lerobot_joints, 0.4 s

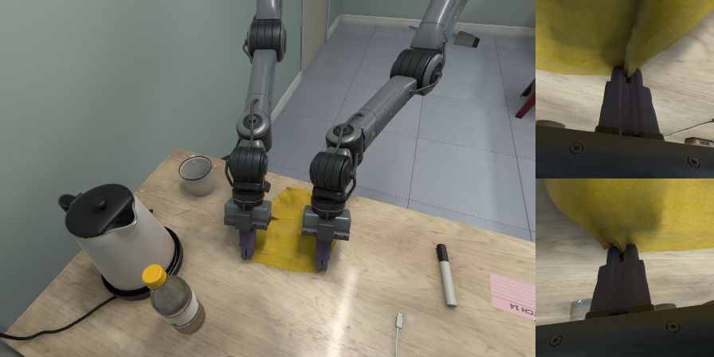R joints 47 -12 -12 31 2 -49 3, 740 -51 820, 49 11 -86, -21 98 0, 2. L joints 37 -6 -25 51 17 -61 21, 704 112 821, 49 11 -86, -21 98 1, 2. Torso joints 460. Base. Camera 998 156 1418, -59 -31 -74, -40 92 -7
{"right_j1.pos": 47.0, "right_j2.pos": -11.9, "right_j3.pos": -11.8, "right_j4.pos": 30.8, "right_j5.pos": 2.1, "right_j6.pos": -48.9, "right_j7.pos": 2.7, "right_grip.pos": 2, "left_j1.pos": 36.5, "left_j2.pos": -5.6, "left_j3.pos": -24.7, "left_j4.pos": 50.6, "left_j5.pos": 17.0, "left_j6.pos": -61.0, "left_j7.pos": 21.0, "left_grip.pos": 2, "t1.pos": 460.4, "forward.pos": 0.0, "left.pos": 0.0, "turn_left.pos": 0.0}

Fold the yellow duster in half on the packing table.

{"right_j1.pos": 43.0, "right_j2.pos": -11.2, "right_j3.pos": -14.6, "right_j4.pos": 49.2, "right_j5.pos": 6.8, "right_j6.pos": -64.4, "right_j7.pos": 3.2, "right_grip.pos": 6, "left_j1.pos": 36.7, "left_j2.pos": -4.0, "left_j3.pos": -23.4, "left_j4.pos": 62.2, "left_j5.pos": 15.6, "left_j6.pos": -72.2, "left_j7.pos": 16.7, "left_grip.pos": 5, "t1.pos": 460.5, "forward.pos": -0.1, "left.pos": -0.1, "turn_left.pos": 0.0}
